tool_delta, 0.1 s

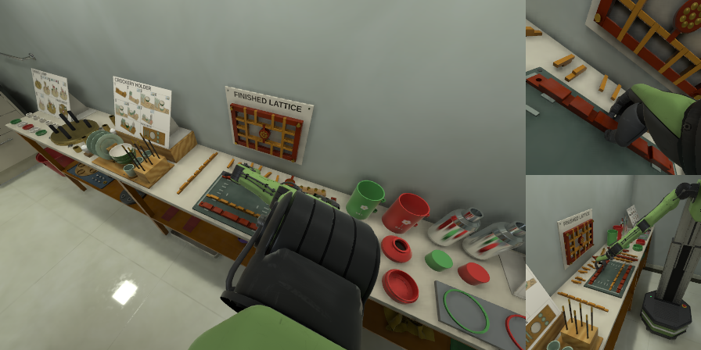R -59 764 627, 0 100 3, 40 -3 91, 19, tips 15 30 124, 23 64 125, 6 63 125, -10 37 62. Base. Head -65 48. Camera 797, 0 74 67, 100 0 0

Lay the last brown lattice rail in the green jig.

R499500500500500500486t500499500i500499500m500499500r500500501 B500500500 E501500
